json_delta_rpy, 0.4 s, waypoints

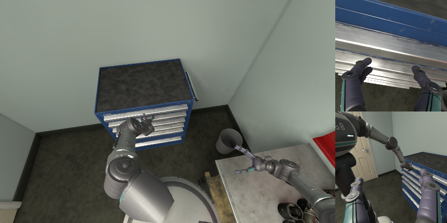R 321 -95 348, -34 94 -7, 94 34 -1, 83, tips 0 -50 96, 8 49 97, -8 49 97. L 374 446 64, 57 57 -59, 76 -65 11, 62, tips 0 39 96, 8 -35 98, -8 -34 97. Camera 39 41 925, 45 31 -84, 57 -82 0

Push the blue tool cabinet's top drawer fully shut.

{"right": {"position": {"x": -1.2, "y": -1.1, "z": 0.2}}, "left": {"position": {"x": -45.1, "y": -45.6, "z": 28.5}, "grip": 1.00, "thumb": {"thumb_x": 0.0, "thumb_y": 11.8, "thumb_z": -0.4}, "index": {"index_x": 0.0, "index_y": -14.7, "index_z": -1.0}, "middle": {"middle_x": 0.0, "middle_y": -15.5, "middle_z": -0.7}}}
